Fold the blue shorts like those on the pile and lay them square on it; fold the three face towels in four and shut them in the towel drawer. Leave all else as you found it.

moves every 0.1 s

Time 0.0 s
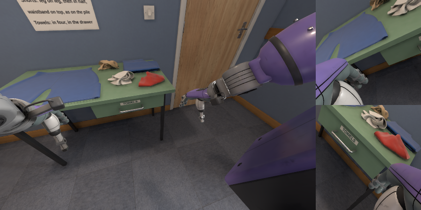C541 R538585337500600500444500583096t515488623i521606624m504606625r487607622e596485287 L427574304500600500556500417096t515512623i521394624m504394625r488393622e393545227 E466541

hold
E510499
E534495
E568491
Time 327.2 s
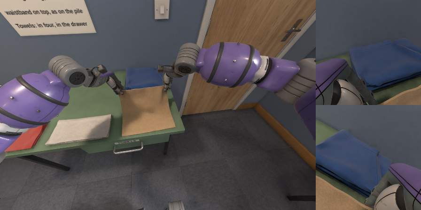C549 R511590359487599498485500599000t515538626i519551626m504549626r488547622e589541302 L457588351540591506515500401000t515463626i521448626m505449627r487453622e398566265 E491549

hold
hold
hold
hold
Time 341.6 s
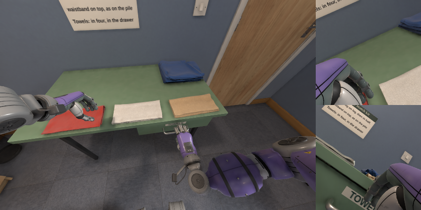C549 R526634316490568572491427568040t515519624i521574625m504574625r488575622e598581273 L438586316520597512515509401033t515477624i521430625m504429625r487429622e379553232 E491549

R497522515
R497517517
R498511514
R499505507
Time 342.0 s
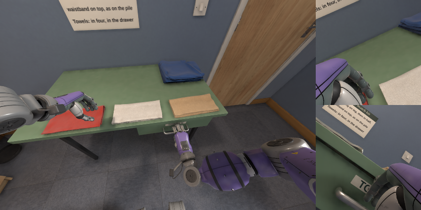C549 R525641322490567574491426566040t515519624i521574625m504574625r488575622e593584274 L438586316520597512515509401033t515477624i521430625m504429625r487429622e379553232 E491549

R500501502
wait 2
Rt500504500i500498500m500497500r500496500
Rt500506500i500496500m500495500r500494500
Rt500506500
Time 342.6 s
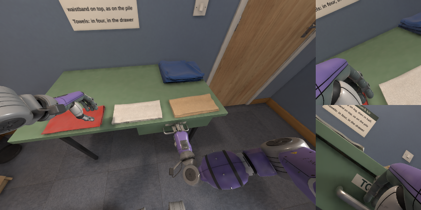C549 R525642322490567573491426566035t515522624i521572625m504572625r488572622e593584274 L438586316520597512515509401033t515477624i521430625m504429625r487429622e379553232 E491549

Rt500505500i500496500m500495500r500494500
Rt500504500i500496500m500495500r500494500
Rt500504500i500496500m500495500r500494500
Rt500504500i500496500m500495500r500494499
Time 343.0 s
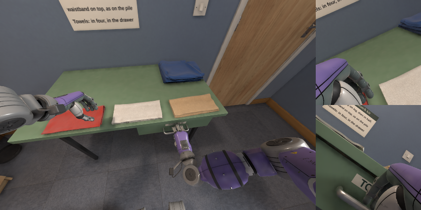C549 R525642322490567573491426566024t515528624i521567625m504566625r488565622e593584274 L438586316520597512515509401033t515477624i521430625m504429625r487429622e379553232 E491549

Rt500505500i500496500m500495500r500494499
Rt500504500i500496500m500495500r500494500
Rt500505500i500496500m500495500
Rt500505500i500496500m500495500r500501500
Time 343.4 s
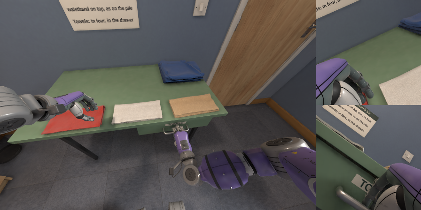C549 R525641323490567574491426566013t515533625i521562625m504560625r488560622e593584274 L438586316520597512515509401033t515477624i521430625m504429625r487429622e379553232 E491549

Rt500505500i500496500m500495500
Rt500505500i500496500m500500499
Rt500500499i500496500
Rt500502499i500499500m500497499r500499500
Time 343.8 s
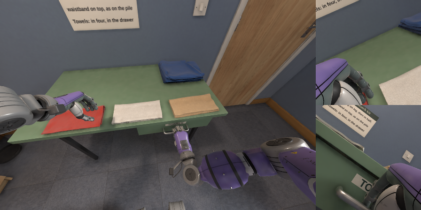C549 R525642322490567573491426566008t515536625i521559626m504560625r488561622e593584274 L438586316520597512515509401033t515477624i521430625m504429625r487429622e379553232 E491549

Rt501511496i500495498m500493498r500498499
Rt502522492i499489496m500490497r500497499
Rt503528488i499485494m501489496r500496498
Rm501490495
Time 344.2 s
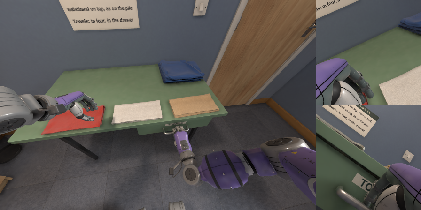C549 R525642323490567573490426566003t515539624i521557625m504557626r487560621e593584274 L438586316520597512515509401033t515477624i521430625m504429625r487429622e379553232 E491549

Ri499486494m501490495
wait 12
R501498494
R502498490
R502498484
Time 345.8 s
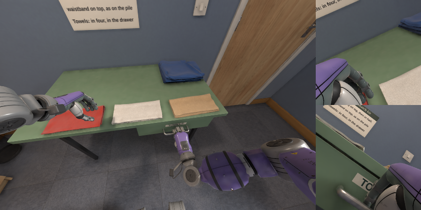C549 R525642321490567573490426567003t515539624i520557625m504557626r487560621e593584273 L438586316520597512515509401033t515477624i521430625m504429625r487429622e379553232 E491549

R503498480e502501495
R503498478
R503498479
R503498478
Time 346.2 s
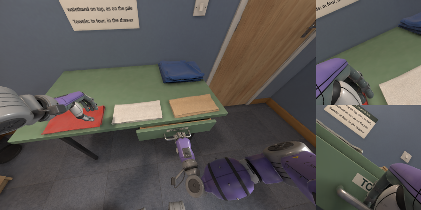C549 R526642313490567573490426567003t515539624i520557625m504557626r487560621e594585271 L438586316520597511515509401033t515477624i521430625m504429625r487429622e379553232 E491549

R503498478
R503498478
R503498478e501503494
R503499478
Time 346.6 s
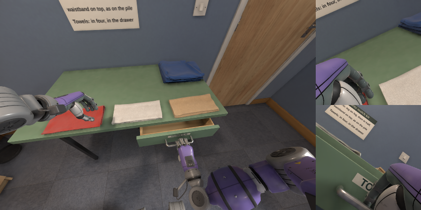C549 R527642304490567573490426567003t515539624i520557625m504557626r487560621e595587267 L438586316520597512515509401033t515477624i521430625m504429625r487429622e379553232 E491549

R503498478
R503498478
R503499478
R503499478e505504483
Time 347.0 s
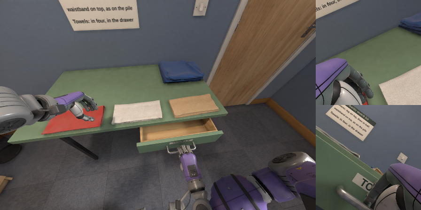C549 R529642296490567573490426566003t515539624i520557625m504557626r487560621e596588264 L438586316520597512515509401033t515477624i521430625m504429625r487429622e379553232 E491549

R503498477e505504482
R503498477e505504482
R503499478e505504482
R503499478e504503483
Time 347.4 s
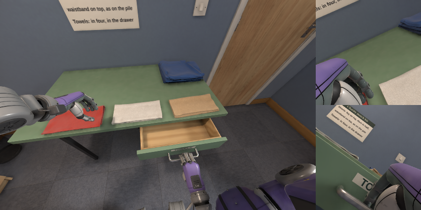C549 R530642287490567573490426566003t515540624i520557625m504557626r487560621e598590256 L438586316520597511515509401033t515477624i521430625m504429625r487429622e379553232 E491549

R503498478e504503483
R503498479e504502481
R503498478e503502483
R503499478e503502482
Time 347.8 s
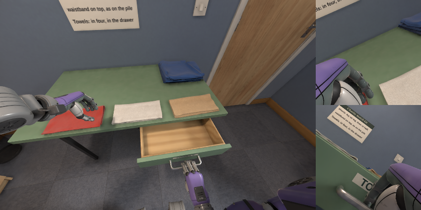C549 R531642279490567573490426567003t515539624i520557625m504557626r487560621e599591249 L438586316520597512515509401033t515477624i521430625m504429625r487429622e379553232 E491549

R503499478e503502481
R503498478e503501483
R503498479t502524489i500486494m500490495e502501483
R503499482e502500484
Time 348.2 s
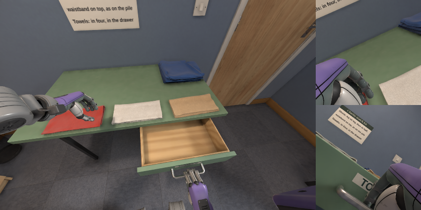C549 R532642270490567573490426566003t515540624i520557625m504557626r487560621e601591242 L438586316520597512515509401033t515477624i521430625m504429625r487429622e379553232 E491549

R502499486e502500487
R501498492
hold
hold
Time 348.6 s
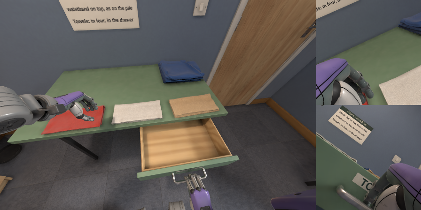C549 R533642267490567573490426567002t515540624i521556625m504556625r487560621e601591239 L438586316520597512515509401033t515477624i521430625m504429625r487429622e379553232 E491549

hold
R500498496
R501498494
R501498490
R502498488e501499490
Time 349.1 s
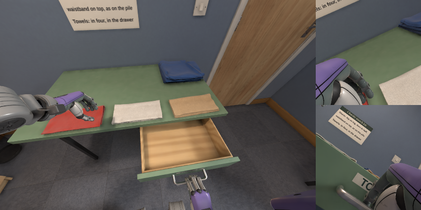C549 R533642265490567573490426566002t515540624i521557625m504556625r487560621e601591238 L438586316520597512515509401033t515477624i521430625m504429625r487429622e379553232 E491549

R502498488e502498487
R502498487e502498487
R502498487
R502498487
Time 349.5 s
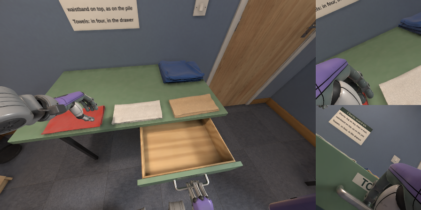C549 R534642261490567573490426566002t515540624i521557625m504556625r487560621e601591233 L438586316520597512515509401033t515477624i521430625m504429625r487429622e379553232 E491549

R502498487499500500500
R502498487e501498490
R502499487e502498487
R502499487e501498487
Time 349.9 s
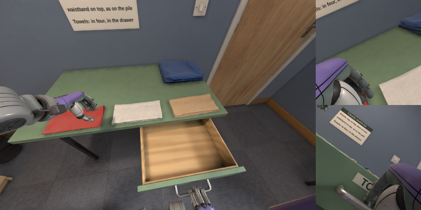C549 R534642256490568573490427567002t515540624i521557625m504556625r487560621e602591229 L438586316520597512515509401033t515477624i521430625m504429625r487429622e379553232 E491549

R502498488
R502498488
R501498490
R501498492e501498492
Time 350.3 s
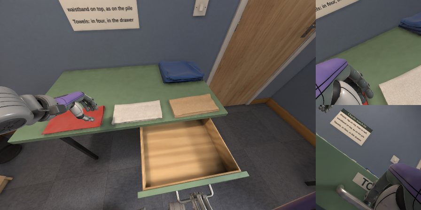C549 R535642252490568573490427567001t515540623i521556625m504556625r487560621e601590226 L438586316520597512515509401033t515477624i521430625m504429625r487429622e379553232 E491549

R501498494
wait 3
Rt501512496i499493498m501495498r500499500
Rt499500500i500499500m500499500r500499500
R500498498t500499500i500501500m500501500r500501500
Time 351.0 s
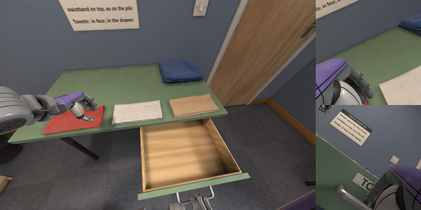C549 R535642251490568573490427567003t515539624i521557625m504557626r487560621e602590225 L438586316520597512515509401033t515477624i521430625m504429625r487429622e379553232 E491549

Rt500499500i500502500m500502500r500502500
Rt500499499i500502499m500502499r500503500
Rt500498499i500502499m500502499r500503500
Rt500491500i500509500m500509499r500509500
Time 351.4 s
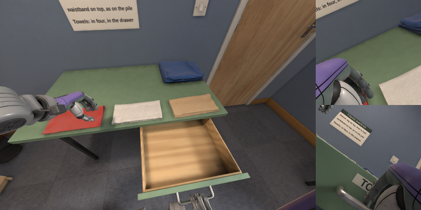C549 R535642250490568573490427567009t514536624i521560624m504560626r487563621e602590225 L438586316520597512515509401033t515477624i521430625m504429625r487429622e379553232 E491549

Rt501483500i500517500m500511499r500511500
Rt501484501i500516501m500515500r500511500
Rt500490500i500507500m500509500r500507500
Rr500502500
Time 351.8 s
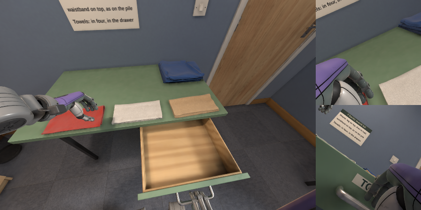C549 R535642250490568573490427567040t515520624i521576625m504574625r487575621e602590225 L438586316520597512515509401033t515477624i521430625m504429625r487429622e379553232 E491549

Ri500498500
hold
Rm500499500
R500499500
hold
R500499499
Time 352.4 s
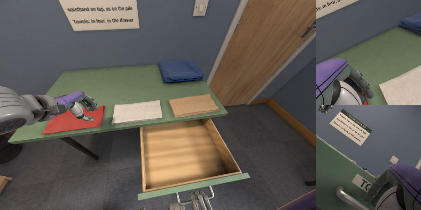C549 R535642250490568573490427567040t515519624i521574625m504574625r487575621e602590225 L438586316520597512515509401033t515477624i521430625m504429625r487429622e379553232 E491549

hold
hold
hold
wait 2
R504494494500498500500
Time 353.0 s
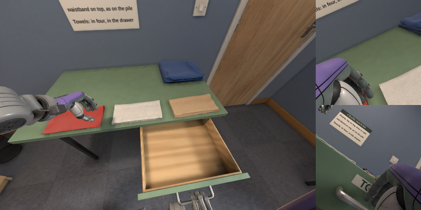C549 R535641250489568573490426567040t515519624i521574625m504574625r487575621e602590225 L438586316520597512515509401033t515477624i521430625m504429625r487429622e379553232 E491549

R508486490501496501500
R512476494501492501500
R513467500501489500500
R513463505501488500500
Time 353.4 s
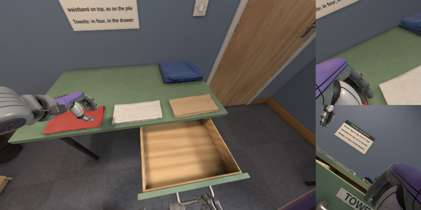C549 R540630248480567571482426565040t515519624i521574625m504574625r487575621e610581227 L438586316520597512515509401033t515477624i521430625m504429625r487429622e379553232 E491549

R513463509501488500500
R516468515500488500500
R519477522500488500500
R520485529499490500500
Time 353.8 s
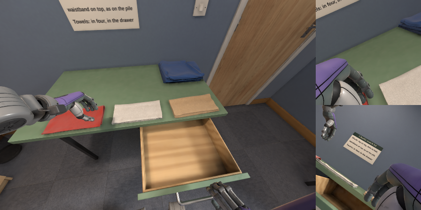C549 R547617255468568566470427561040t515519624i521574625m504574625r487575621e622562237 L438586316520597512515509401033t515477624i521430625m504429625r487429622e379553232 E491549

R518491534498493499500
R515493537497494499500
R514494538496495498500
R514495539496495497500
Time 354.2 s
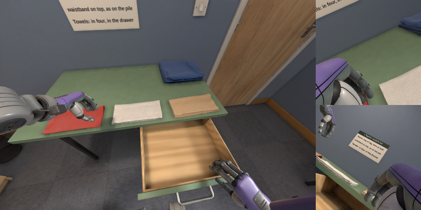C549 R553615271464572559463431562040t515519624i521574625m504574625r487575621e626543244 L438586316520597512515509401033t515477624i521430625m504429625r487429622e379553232 E491549

R512495536496495497500
R507496522
R502498507
hold
R500500500
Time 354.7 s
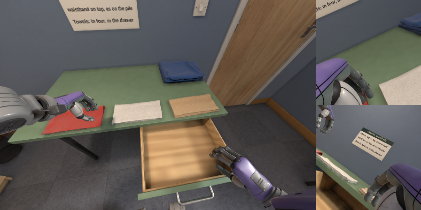C549 R556614279464575555459434563040t515519624i521574625m504574625r487575621e627534246 L438586316520597512515509401033t515477624i521430625m504429625r487429622e379553232 E491549

R500500503499499499500t500497500i500504500m500504500r500504500
R504498517496497497500t500491500i500509500m500510500r500509500
R507496532493496494500t500486500i500514500m500515500r500514500
R508495537490496492500t500487500i500513500m500513500r500512500
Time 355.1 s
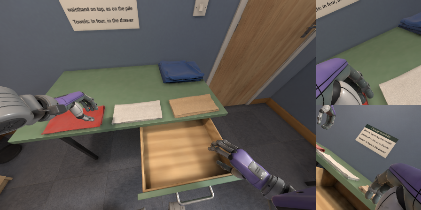C549 R558613286465579550454439565056t515512624i521582625m504583625r487583621e626528246 L438586316520597512515509401033t515477624i521430625m504429625r487429622e379553232 E491549

R507494536488496491500i500508500
R505494534488496491500e498478495
R504495533488496491500
R503495533489495490500
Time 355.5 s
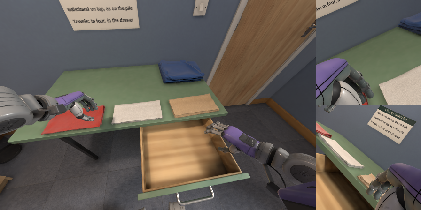C549 R560611300474591532443459571072t515503624i521590625m504591625r487590621e626519245 L438586316520597512515509401033t515477624i521430625m504429625r487429622e379553233 E491549

R502494532490495490500
R499494529492495493500
R498494526493494494500
R497494524494493495500
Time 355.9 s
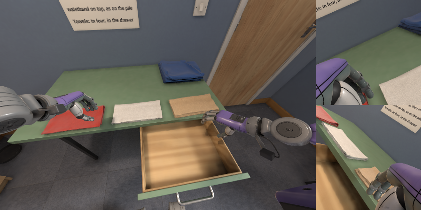C549 R561609313483597518433476570072t515503624i521590625m504591625r487590621e624518250 L438586316520597512515509401033t515477624i521430625m504429625r487429622e379553233 E491549

R495491527495491495500
R494488530496489494500
R493488530496488493500
R494489528496487494500
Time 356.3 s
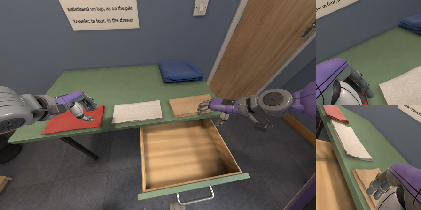C549 R559605324491599508421488560072t515503624i521590625m504591625r487590621e619513263 L438586316520597512515509401033t515477624i521430625m504429625r487429622e379553232 E491549

R495489526496486495500
R496489525497486495500
R496491523498486495500
R496493522499486496500
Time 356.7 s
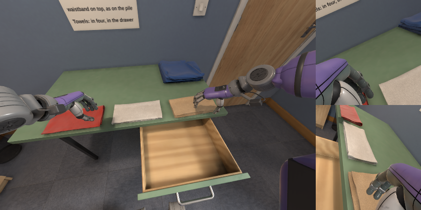C549 R558601334498600501409498542072t515503624i521590625m504591625r487590621e614513274 L438586316520597512515509401033t515477624i521430625m504429625r487429622e379553232 E491549

R496496521499485498500
R496498521500485498500
R496501519500485499500
R495503518500485499500
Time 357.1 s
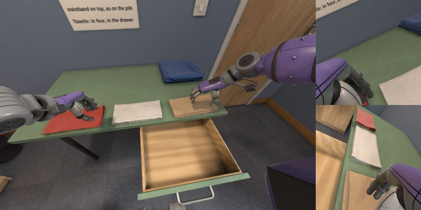C549 R556600343501600500402501520072t515503624i521590625m504591625r487590621e607516284 L438586316520597512515509401033t515477624i521430625m504429625r487429622e379553232 E491549

R495506516500485499500
R495507515500485499500
R494509514500485500500
R494510512500485501500
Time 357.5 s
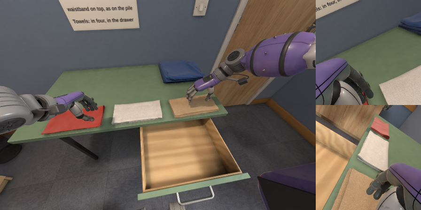C549 R554603350501600499400501497072t515503624i521590625m504591625r487590621e599520294 L438586316520597512515509401033t515477624i521430625m504429625r487429622e379553232 E491549

R496509509500488501500
R497507505501492501500
R498504502501495501500
hold
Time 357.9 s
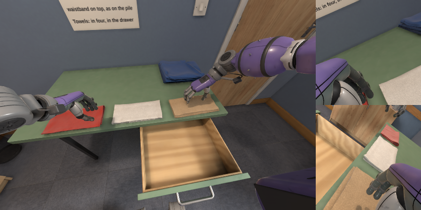C549 R552606353500600500402500482072t515503624i521590625m504591625r487590621e594525298 L438586316520597512515509401033t515477624i521430625m504429625r487429622e379553232 E491549

hold
hold
R501504500
R501509501
R501512501
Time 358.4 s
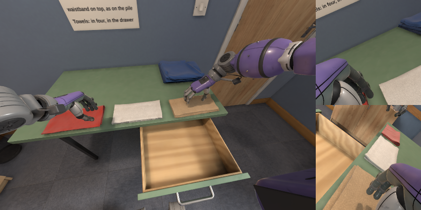C549 R552608353500600500402500482072t515503624i521590625m504591625r487590621e593526299 L438586316520597512515509401033t515477624i521430625m504429625r487429622e379553232 E491549

R501512500
R501512500
R501512501
R501511501
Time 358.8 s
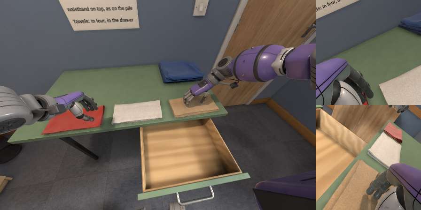C549 R553613353500600500402500482072t515503624i521590625m504591625r487590621e592529300 L438586316520597512515509401033t515477624i521430625m504429625r487429622e379553232 E491549

R501511500
hold
R501503500
hold
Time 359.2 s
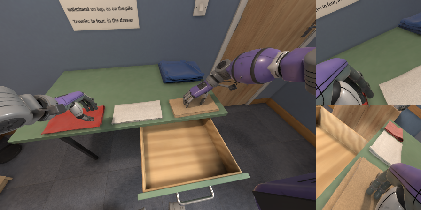C549 R553615353499600500402499482072t515503624i521591625m504591625r487590621e592531300 L438586316520597512515509401033t515477624i521430625m504429625r487429622e379553233 E491549

Rt501500501
Rt501505500i500496500m500497500r500496500
Rt500507500i500494500m500495500r500494500
Rt500505500
Rt500506500i500494500m500495500r500495500
Rt500505500i500494500m500495500r500495500
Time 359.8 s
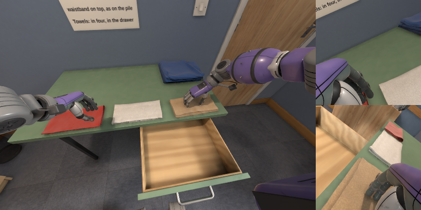C549 R553615353499600500402499482063t515508624i521586625m504586625r487584621e592531300 L438586316520597512515509401033t515477624i521430625m504429625r487429622e379553233 E491549

Ri500494500m500495500r500495500
Rt500505500i500495500m500495500r500495500
Rt500505500i500495500m500496500r500495500
Rt500505500i500495500m500496500r500495500
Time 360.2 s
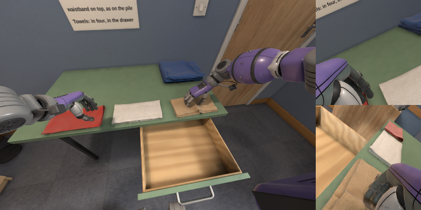C549 R553615353499600500402499482054t515512624i521580625m504581625r487578621e592531300 L438586316520597512515509401033t515477624i521430625m504429625r487429622e379553233 E491549

Rt500505500i500495500m500496501r500495500
Rt500505500i500495500m500496501r500495500
Ri500495500m500496500r500495500
Rt500504500i500495500m500495500r500495500
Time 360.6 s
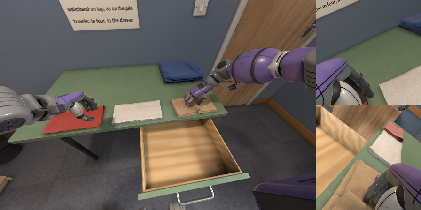C549 R553615353499600501402499482045t515516624i521575625m504576625r487572621e592531300 L438586316520597512515509401033t515477624i521430625m504429625r487429622e379553233 E491549

Rt500504500i500496500m500495500r500496500
Rt500504500i500495500r500495500
Rt500505500m500496500r500496500
Rt500505500i500495500m500496500r500496500
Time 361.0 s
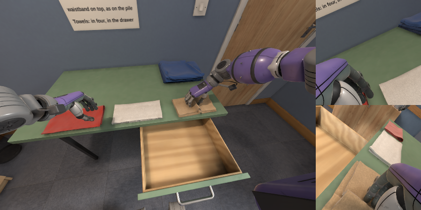C549 R553615353499600501402499482037t515519624i521571625m504571625r487567621e592530300 L438586316520597512515509401033t515477624i521430625m504429625r487429622e379553233 E491549

Rt500505500i500495500m500496500r500495500
Rt500505500i500495500m500496500
Rt500505500i500495500m500496500r500495500
Rt500505500i500495500m500496501r500495500
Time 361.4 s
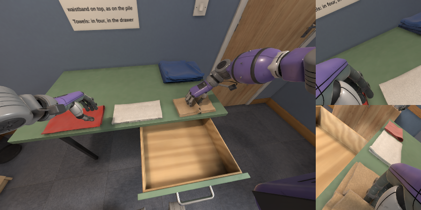C549 R553615353499600501402499482028t515523625i521566625m504566625r487562621e592530300 L438586316520597512515509401033t515477624i521430625m504429625r487429622e379553233 E491549

Rt500506500i500495500m500496501r500495500
Rt500506500i500494500m500496501r500495500
Rt500506500i500494500m500495500r500495500
Rt500507500i500494500m500494500r500495500
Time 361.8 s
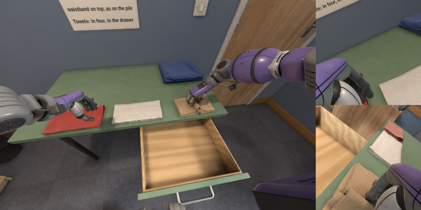C549 R553615353499600501402499482019t515527625i521561626m504561626r487556622e592530300 L438586316520597512515509401033t515477624i521430625m504429625r487429622e379553233 E491549

Rt500508500i500493500m500494500r500495500
Rt500509499i500493499m500494500r501494500
Rt500504499i500492499m500494500r501494500
Ri500496499m500493499
